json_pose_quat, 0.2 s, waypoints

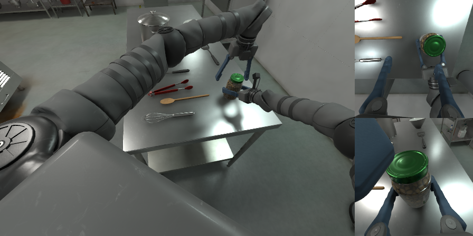R 782 76 51, 57 68 -47, 76 -64 0, 82. L 698 91 181, 0 0 -100, 52 -85 0, 124. Camera 83 37 617, 51 30 -81, 50 -86 0
{"right": {"position": [0.782, 0.076, 0.051], "rotation": [0.218, -0.777, -0.361, -0.467], "gripper": 0.082}, "left": {"position": [0.698, 0.091, 0.181], "rotation": [0.001, 0.963, 0.270, -0.001], "gripper": 0.124}}

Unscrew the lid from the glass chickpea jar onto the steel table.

{"right": {"position": [0.767, 0.080, 0.057], "gripper": 0.073}}
